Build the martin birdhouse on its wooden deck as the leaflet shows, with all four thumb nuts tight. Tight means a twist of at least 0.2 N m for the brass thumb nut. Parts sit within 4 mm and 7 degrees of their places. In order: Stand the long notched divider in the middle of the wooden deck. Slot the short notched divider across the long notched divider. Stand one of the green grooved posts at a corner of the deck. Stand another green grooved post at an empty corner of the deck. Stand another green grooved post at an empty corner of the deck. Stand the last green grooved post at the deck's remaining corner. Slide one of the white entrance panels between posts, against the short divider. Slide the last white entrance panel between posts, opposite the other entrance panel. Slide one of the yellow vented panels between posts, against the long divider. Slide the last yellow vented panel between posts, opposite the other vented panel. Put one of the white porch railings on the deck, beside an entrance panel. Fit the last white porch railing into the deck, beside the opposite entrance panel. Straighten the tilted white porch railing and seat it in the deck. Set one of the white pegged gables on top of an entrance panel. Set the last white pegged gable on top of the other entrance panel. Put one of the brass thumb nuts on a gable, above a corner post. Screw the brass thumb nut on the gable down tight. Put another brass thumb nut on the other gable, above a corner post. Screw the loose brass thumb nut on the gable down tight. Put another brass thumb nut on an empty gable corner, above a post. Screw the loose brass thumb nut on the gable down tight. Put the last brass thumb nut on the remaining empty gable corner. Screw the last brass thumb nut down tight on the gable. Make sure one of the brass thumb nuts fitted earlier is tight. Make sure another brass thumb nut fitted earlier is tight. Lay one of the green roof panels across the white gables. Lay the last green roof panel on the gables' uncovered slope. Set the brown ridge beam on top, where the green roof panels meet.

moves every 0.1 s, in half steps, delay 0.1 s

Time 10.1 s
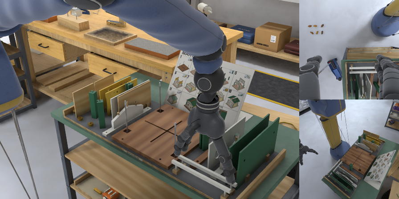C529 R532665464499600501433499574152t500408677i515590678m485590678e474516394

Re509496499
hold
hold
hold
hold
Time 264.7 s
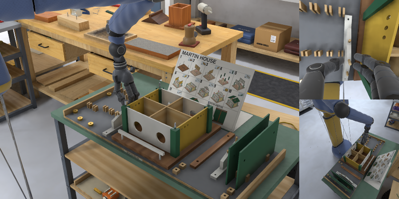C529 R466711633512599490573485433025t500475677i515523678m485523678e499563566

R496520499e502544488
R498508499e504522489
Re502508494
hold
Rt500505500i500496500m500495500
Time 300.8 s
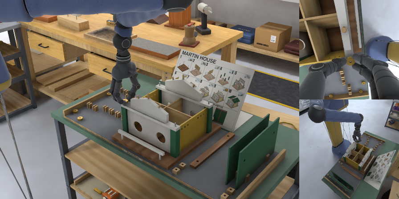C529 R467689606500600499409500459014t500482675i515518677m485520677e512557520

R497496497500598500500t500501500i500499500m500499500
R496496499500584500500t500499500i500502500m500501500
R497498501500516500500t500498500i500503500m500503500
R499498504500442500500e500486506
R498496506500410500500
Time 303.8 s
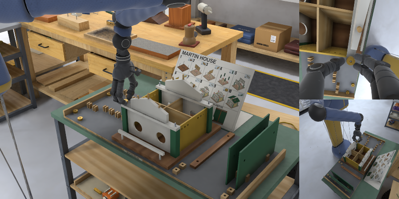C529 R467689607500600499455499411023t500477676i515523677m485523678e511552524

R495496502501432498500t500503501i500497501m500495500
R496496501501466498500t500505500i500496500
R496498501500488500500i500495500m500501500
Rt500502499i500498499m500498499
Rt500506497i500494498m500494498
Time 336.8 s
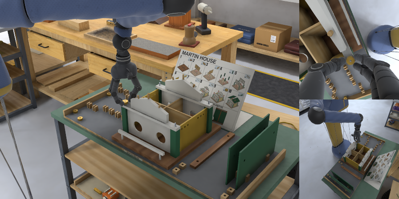C529 R467689606500600499413500451021t500479676i515522678m485523678e512556520

R495500502500406500500t500497501
R495496502500406500500i500501500e499476515
R493496502500410500500t500503501i500496500m500495500
R494496504501438498500t500505500m500494500
Ri500495500m500499500
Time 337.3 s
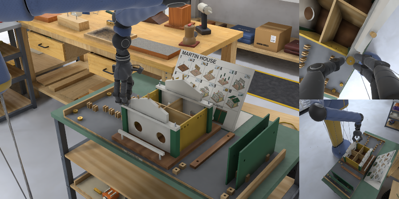C529 R466689607501600499480499402021t500478677i515521678m485522678e511552524

R500496500502532501500t500501499i500499500m500498499
R501498498502576501500t500505498i500496498m500495498e502516484
R501498496500594500500t500510496i500492497m500490497
R499496497500598500500t500513495i500491497m500488496
R499496497500596500500i500492497e503516484
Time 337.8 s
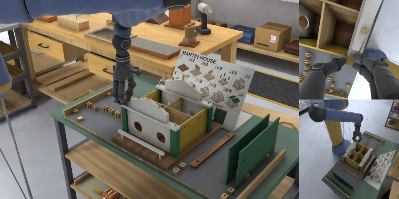C529 R467689607500600500435500424014t500482676i515518677m485520678e512556521

R499496497500596500500t500513495i500491497m500488496
R497494497500596500500
R497496497500596500500e502516484
R497496497500584500500
R498494499500548500500
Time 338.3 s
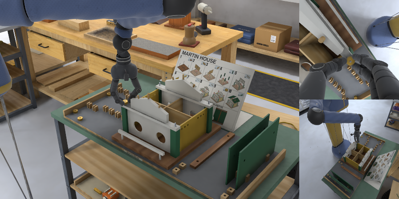C529 R467689606500600500400500505013t500482676i515517677m485519678e512560517

hold
Rt500510496i500493498m500489496
Rt500512495i500492497m500488495
Rt500508497i500495498m500492497
Rt500502499i500499499m500498499
Rt500499500i500501500m500501500
Rt500497500i500502500m500502500
Rt500496500i500503500m500503500
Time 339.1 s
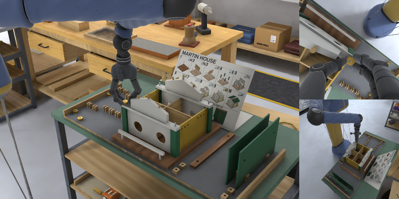C529 R467689606500600500402500518017t500481676i515520678m485522678e512560517

hold
hold
hold
R496498501498488499500
R496498501498450499500
R497498503500418500500t500499500
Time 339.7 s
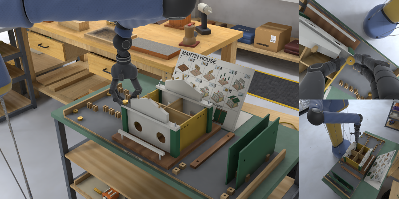C529 R467689606500600500400500509022t500478676i515522678m485524678e512560518

R496496505500408500500t500498500e502482507
R496496505500406500500i500501500
R495498502500406500500e500484513
R495500502500406500500
R495496502501406498500t500499501m500499500
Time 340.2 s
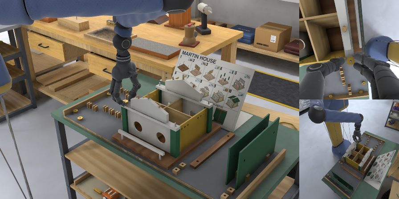C529 R467689607500600499430500428025t500476676i515523678m485524678e512555522

R493498502501404498500m500498500e499484510
R495496502500424500500t500504500i500496500m500494499
R496496501500460500500t500505500m500494500
R498496499500510500500t500505500i500496500
R501498498500562500500t500501500i500499500m500499500
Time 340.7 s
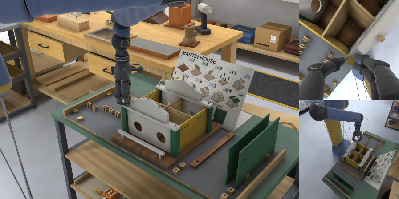C529 R466689607501600499485500401019t500479676i515521678m485520679e511552524

R501498498500590500500t500503498i500497499m500496498
R499498497500596500500t500509496i500493497m500491496
R498496499500598500500t500513494i500491496m500488495e502512488
R499496497500598500500i500492497
R499496497500596500500i500492498
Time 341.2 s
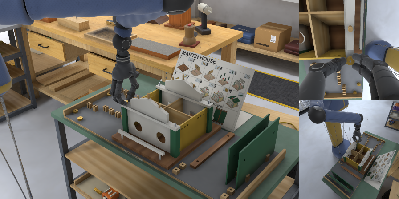C529 R467689606500600499415500447014t500482675i515518677m485519678e512557520

R497496497500596500500t500511496m500489496e503514480
R497496497501592498500i500492497
R496496499500562500500
R498496499500524500500
Rt500508497i500495498m500491497
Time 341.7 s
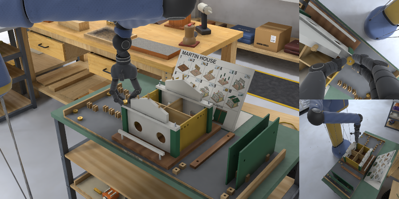C529 R467689606500600500402500518013t500482675i515517677m485519678e512561517

hold
Rt500507498m500492498
Rt500503499i500498499m500497499
Rt500499500i500501500m500501500
Rt500498500i500502500m500502500
Rt500497500i500502500m500502500
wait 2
Ri500501500
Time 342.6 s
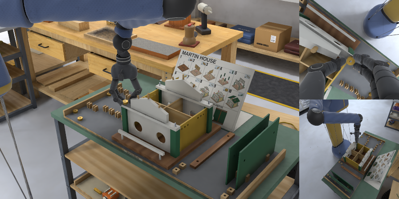C529 R467689606500600500402500518020t500479676i515520677m485523678e512560517

R496498501500498500500
R497498503500468500500
R497498503500428500500
R497496503500408500500t500499500i500501500
R496496505501406498500e501476515
R496496505501406498500t500498500
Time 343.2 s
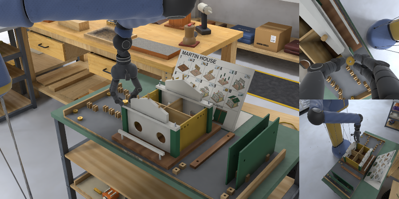C529 R467689606500600500407500464021t500478676i515521677m485523678e512557519

R494496504498406499500t500498501i500501501
R495498502498406499500e500486511
R495498502500406500500
R493498502500414500500t500504500i500495500m500494500e498484506
R494500498500446500500t500505500m500499500
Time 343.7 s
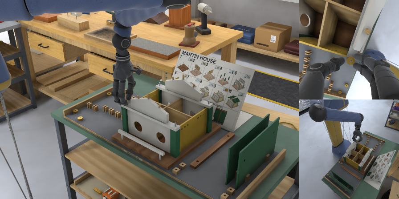C529 R466689607501600499470499405024t500476677i515523678m485523678e511552524

R498494499500488500500t500505500i500495500
R500496500502542501500t500501499i500499499m500498499
R500498500502582501500t500504498i500496498m500494498e502518482
R501496498500596500500t500506497i500495497m500492497
R499496497500596500500t500508497i500494498m500491497
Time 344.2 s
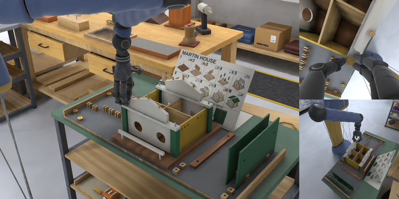C529 R467689607500600500447500415016t500481676i515519678m485521678e512555521

R499496497500596500500t500508497i500494498m500490497
R499496497500596500500t500509496i500494498m500490496
R497498497498596499500t500510496m500489496e501510492
R496496499498596499500t500511496i500493498m500487496
R496496499500578500500t500507498i500496499m500490497
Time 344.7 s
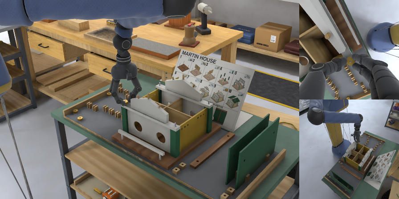C529 R467689606500600500400500491013t500482675i515516677m485520678e512559518

R498498499500540500500t500508497m500489496
Rt500510496i500495498m500487495
Rt500511496i500495498m500486495
Ri500494498
Rt500506498i500497499m500492498
Rt500501500i500499500m500499500
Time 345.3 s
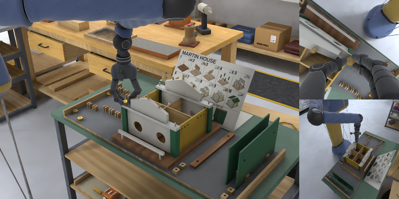C529 R467689605500600500402500518014t500482675i515516677m485522679e512561517

Rt500498500i500501500m500501500
Rt500497500i500503500m500502500
Rt500497500i500503500m500502500
hold
Rm500501499
Ri500502500
R497496503501480498500i500502500
R496496505501442498500i500502500
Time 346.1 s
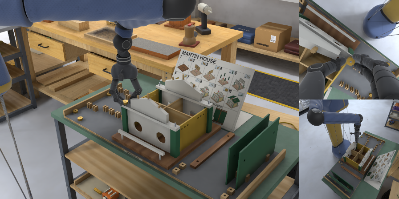C529 R467689605500600500401500517020t500479675i515519677m485524678e512561517

R496496505500414500500
R497498503500406500500e501476509
R497498503500406500500
R497496503500406500500i500499500
R495496502500406500500e499484510
